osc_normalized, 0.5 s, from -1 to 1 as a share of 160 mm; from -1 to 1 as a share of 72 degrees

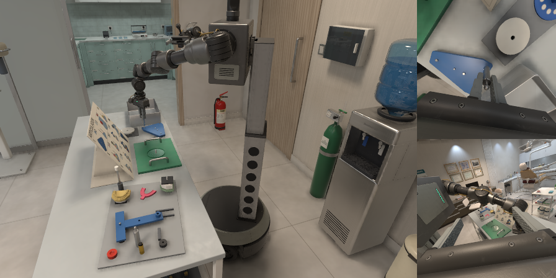R 434 -243 514, -2 100 -7, 100 2 -2, 110. L 601 1 102, 0 0 -100, 90 -45 0, 17. Base. Camera -125 1345 749, 19 -85 -48, -98 -22 0

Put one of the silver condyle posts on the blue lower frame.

[0.000, 0.000, 0.000, 0.000, 0.000, 0.000, -1.00, -0.002, 0.001, -0.082, 0.000, 0.000, 0.000, 1.00, 0.000, 0.000, 0.000]
